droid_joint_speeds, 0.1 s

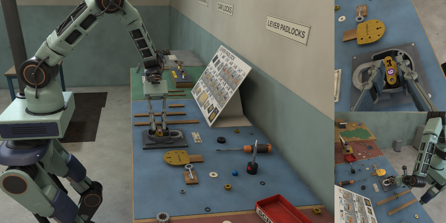R joints 6 41 31 114 -66 74 -24, 453 -53 60, 2 -71 -70, -100 -4 0, 25. Torso joints 362. Base. Camera 362 -1042 590, 11 90 -43, 99 -12 1

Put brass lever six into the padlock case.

[0.00, -0.02, 0.00, 0.02, 0.00, 0.00, 0.01, 0.85, 0.000, 0.000, 0.000, 0.00]
